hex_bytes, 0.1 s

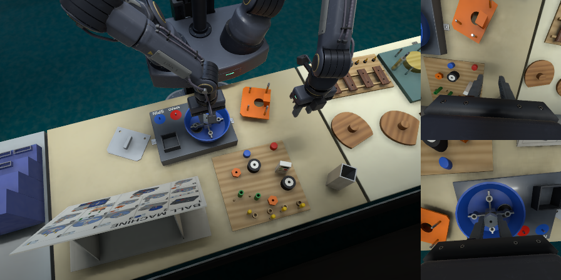R -16 811 451, 0 100 -1, -96 0 -29, 28. L 286 730 431, 0 100 0, 96 0 29, 35. Base. Camera 913, 0 91 41, 100 0 0

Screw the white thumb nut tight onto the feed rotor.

800800800800800800FF1800800800800800800AE8800800800
